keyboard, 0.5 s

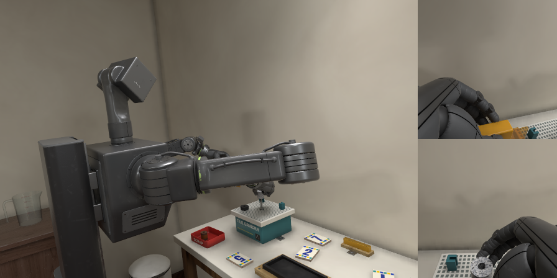R 157 364 1091, -13 76 64, 97 -3 23, 18, tips 12 23 104, 20 53 105, 5 54 105, -8 35 47, -18 35 43. L 53 298 1259, 41 67 -62, -83 0 -55, 11, tips 13 -27 104, 21 -51 105, 5 -51 105, -9 -36 47, -18 -35 43. Base. Camera 1321, -1 13 99, 99 10 0

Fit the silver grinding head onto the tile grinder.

R> d1 f4 s1 x15 L> x11
